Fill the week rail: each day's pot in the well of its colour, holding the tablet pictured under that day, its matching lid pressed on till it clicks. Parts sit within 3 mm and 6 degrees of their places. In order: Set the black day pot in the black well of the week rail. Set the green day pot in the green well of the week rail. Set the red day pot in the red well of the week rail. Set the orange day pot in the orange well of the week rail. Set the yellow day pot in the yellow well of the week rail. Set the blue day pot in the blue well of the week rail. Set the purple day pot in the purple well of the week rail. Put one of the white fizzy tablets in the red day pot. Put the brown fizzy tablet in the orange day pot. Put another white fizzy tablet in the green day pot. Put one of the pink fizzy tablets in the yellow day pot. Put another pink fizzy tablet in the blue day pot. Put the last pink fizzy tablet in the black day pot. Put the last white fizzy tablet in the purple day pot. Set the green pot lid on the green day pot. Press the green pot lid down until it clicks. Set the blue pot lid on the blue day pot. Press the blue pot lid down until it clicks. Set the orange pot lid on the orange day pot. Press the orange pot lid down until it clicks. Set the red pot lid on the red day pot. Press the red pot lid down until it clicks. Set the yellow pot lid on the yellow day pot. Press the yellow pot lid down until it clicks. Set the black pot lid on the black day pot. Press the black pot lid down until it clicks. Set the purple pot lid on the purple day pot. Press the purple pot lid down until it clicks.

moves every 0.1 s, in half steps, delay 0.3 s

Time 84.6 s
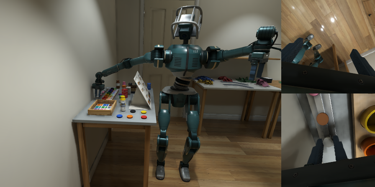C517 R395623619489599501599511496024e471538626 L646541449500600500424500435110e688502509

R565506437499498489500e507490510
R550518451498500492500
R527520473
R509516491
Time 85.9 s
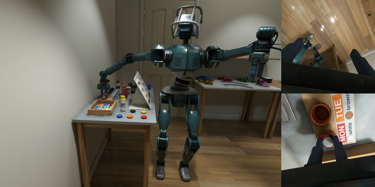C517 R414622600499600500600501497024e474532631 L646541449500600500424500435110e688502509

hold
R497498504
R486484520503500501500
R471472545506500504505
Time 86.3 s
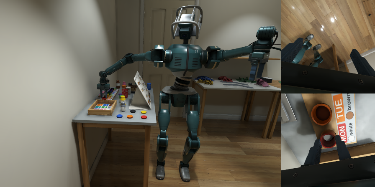C517 R414622600500600500600500497033e473532631 L646541449500600500424500435110e688502509

R456474573508500507500
R445488592512500510500e499508498
R438500600512498512500
R438508597512498512500
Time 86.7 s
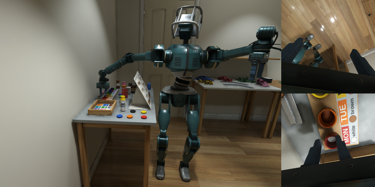C517 R410618606498600503600502497038e473530631 L646541449500600500424500435110e688502509

R445512587512500510500
R456514569510500506500
R473510540
R491504513504498503500
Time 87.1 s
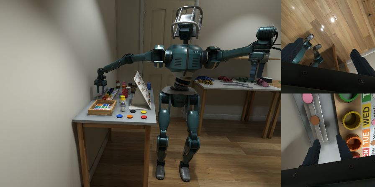C517 R398618626491599511600510498038e471535627 L646541449500600500424500435110e688502509

hold
hold
R498518501
R499534503
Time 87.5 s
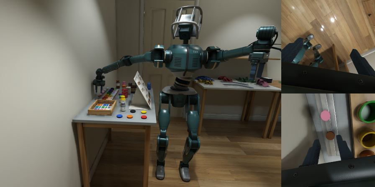C517 R393620634488598514599512499038e469537624 L646541449500600500424500435110e688502509

R498540501
R500536500e497536481
R500528500e501532484
R500522500500500500483e503524487
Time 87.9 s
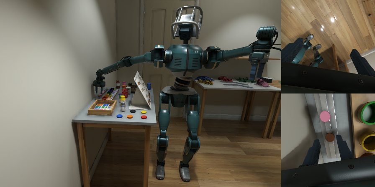C517 R393624634488598514599512499038e468541622 L646541449500600500424500435110e688502509

R500512500e501516493
R500506500e501510497
Re502504499
hold
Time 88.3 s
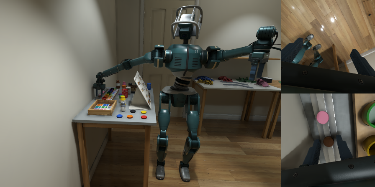C517 R393630634488598514599512499028e468546619 L646541449500600500424500435110e688502509

R500502500500502500496
hold
R500502500500500500500
R502498499
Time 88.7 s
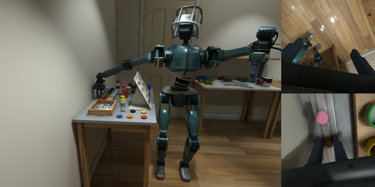C517 R393630634488598514599512499024e469547619 L646541449500600500424500435110e688502509

R510476493499500498500
R522450480
R542436464499500494500
R559444449499502489500
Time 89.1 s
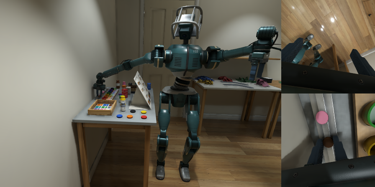C517 R393629634488598514599512499024e469545621 L646541449500600500424500435110e688502509

R572466438498502487500e527462540
R577486433499502485500e526478530
R566506443498502487500e514492515
R547520459498502492500
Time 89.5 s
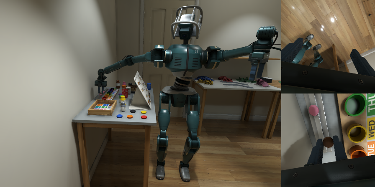C517 R403618626493599514600508498024e475534632 L646541449500600500424500435110e688502509

R526524476
R509518491499500498500
hold
hold
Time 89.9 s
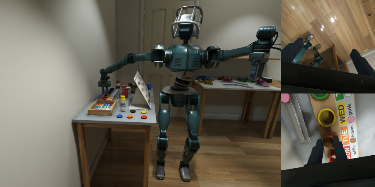C517 R415619615500599514600501496024e477533634 L646541449500600500424500435110e688502509

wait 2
R497502499
hold
R497502499
R498500501500500500510
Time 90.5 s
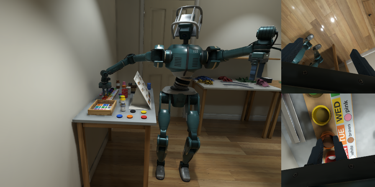C517 R415621615500599514600501497024e477533634 L646541449500600500424500435110e688502509

R498500501500500500509
hold
R500500500
R500496500
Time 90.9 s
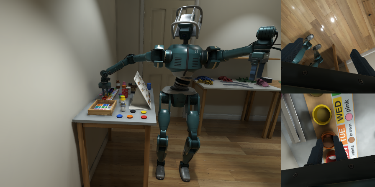C517 R415621615500599514600500497033e477534634 L646541449500600500424500435110e688502509

R500476500
R500456500
R502446499
R503452501e507478510
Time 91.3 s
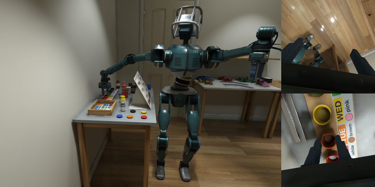C517 R414619615500599514600501497033e477533634 L646541449500600500424500435110e688502509

R500470500e505492506
hold
hold
hold
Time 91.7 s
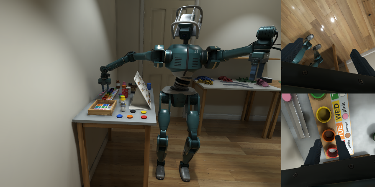C517 R415610615500599514600501497033e478528636 L646541449500600500424500435110e688502509

B499500500
B494500500
B484499500
B472499500
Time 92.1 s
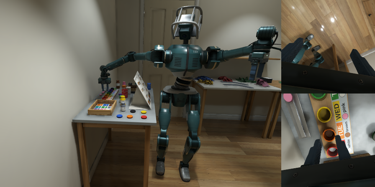C517 R414610615500599514600501497033e478528636 L646541449500600500424500435110e688502509

B460499500
R502500504 B450498500
B443498501
B437497501
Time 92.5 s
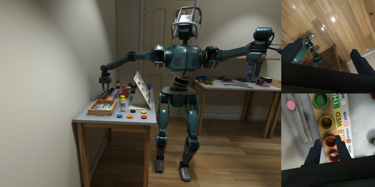C517 R415610625500599514600500497033e479528646 L647541459500600500424500435110e688502520

B433497501
B432497500
B432498500
B434498501
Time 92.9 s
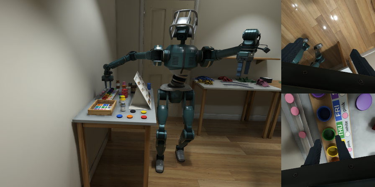C517 R416610650500599514600501497033e479528672 L648541485500600500424500435110e689502545

B438498501
B445497501
B455498500
B465498500
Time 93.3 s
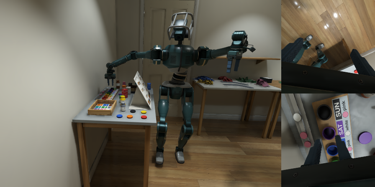C517 R417610678500599514600501497033e480528700 L649541513500600500424500435110e690502573

B476499500
B487500500
hold
hold
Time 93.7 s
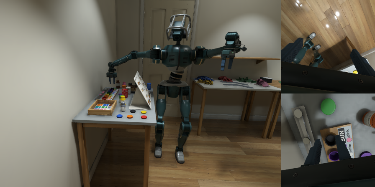C517 R417610694500599513600501497033e481528715 L649541529500600499424500435110e690502589

hold
hold
hold
hold
